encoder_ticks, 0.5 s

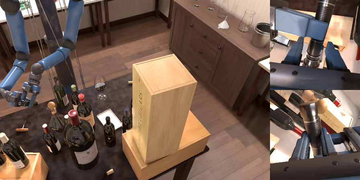R joints 38 5 77 87 -86 -58, 527 -282 1043, 67 74 -6, -55 54 64, 27. L joints -47 29 73 1 -55 10, 549 -292 1075, 49 -55 -68, 64 76 -15, 50. Torso joints 830. Base. Camera 1675 -48 2188, -63 28 -73, 39 92 1
2479,2103,2927,3042,1074,1391,27,1512,2379,2881,2057,1424,2166,50,830,0,0,2048

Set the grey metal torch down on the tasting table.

2483,2075,2959,2948,1086,1470,0,1526,2318,3079,2063,1312,2110,50,830,0,0,2048
